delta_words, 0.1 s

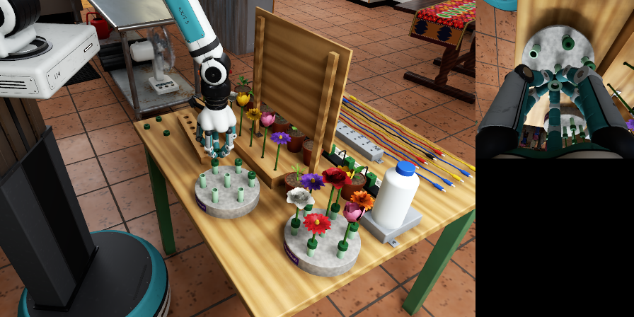R -52 613 825, 0 100 0, 99 0 -13, 19, tips 0 -17 146, 16 -6 146, 11 14 147, -10 14 147, -16 -5 147. Base. Camera 1578, 1 61 79, 100 -1 0

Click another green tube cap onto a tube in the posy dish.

R right 35 up 10 near 39 cw 3 close 15t500508496i487504493m491489493r509488492l514505493 B500500500
